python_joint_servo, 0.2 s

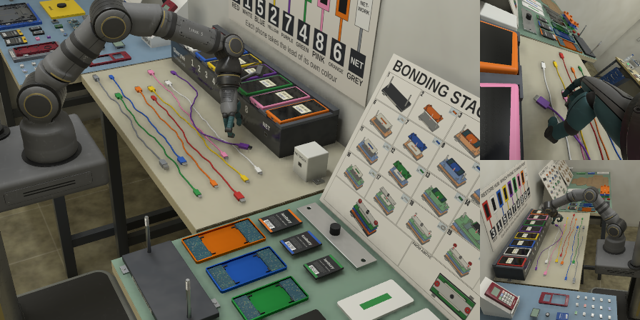R joints 23 37 16 82 -44 80 144, 492 -201 39, 19 -10 -98, -69 -72 -6, 30, tips 13 10 91, 13 69 92, 5 36 63. Torso joints 475. Base. Camera -147 -1376 802, 41 74 -54, 88 -47 2
arm.servo_j([0.404, 0.643, 0.277, 1.423, -0.764, 1.396, 2.507])
arm.gripper.move(0.030)
arm.move_thumb(0.013, 0.010, 0.091)
arm.move_index(0.013, 0.069, 0.092)
arm.move_middle(0.005, 0.036, 0.063)
torso.move(0.475)
base.move(0.000, 0.000, 0.000)

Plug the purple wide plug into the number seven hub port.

arm.servo_j([0.413, 0.654, 0.267, 1.443, -0.771, 1.363, 2.513])
arm.gripper.move(0.015)
arm.move_thumb(0.015, 0.022, 0.091)
arm.move_index(0.015, 0.057, 0.092)
arm.move_middle(0.005, 0.036, 0.062)
